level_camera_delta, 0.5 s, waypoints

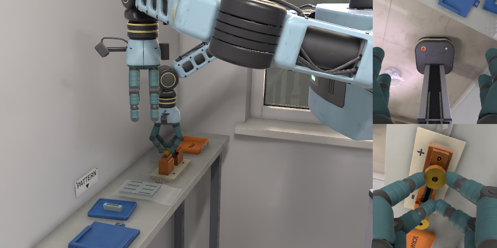R -57 530 1429, 1 100 -1, -100 1 5, 17, tips 18 -16 130, 19 17 131, -19 6 127, -19 -5 127. L -81 258 933, 0 100 0, -8 0 100, 112, tips 19 66 131, 19 -66 131, -19 -66 131, -19 66 131. Base. Camera 618, 0 30 95, 100 -1 0

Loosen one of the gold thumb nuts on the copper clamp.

R481500485499342501485t501520491i500468483m500483490r500518489 L500500500500500500500 B500500500
